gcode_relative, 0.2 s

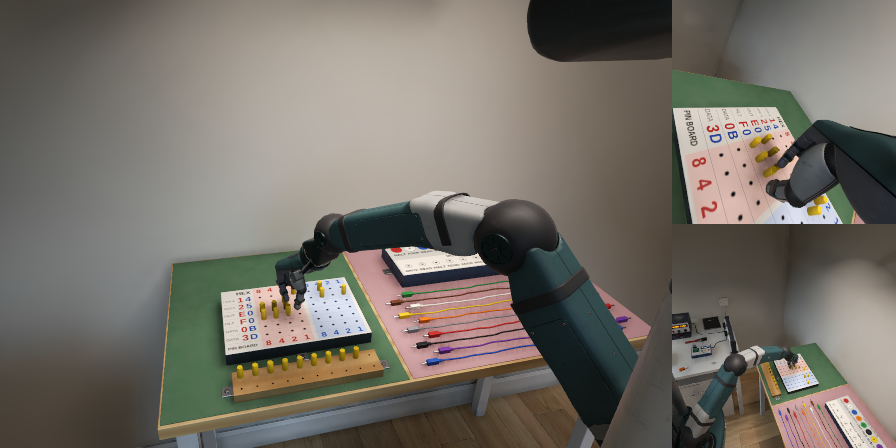R 567 459 77, 0 0 -100, 76 66 0, 12, tips 15 28 124, 15 65 126, 7 44 67. Camera -274 411 692, 89 -5 -45, -4 -100 3

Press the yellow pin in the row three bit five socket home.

G91 G1 X-4.2 Y-5.1 Z-1.4 A0.0 B0.0 C0.0 S10.8
M100 (middle) 0.0 0.3 1.5
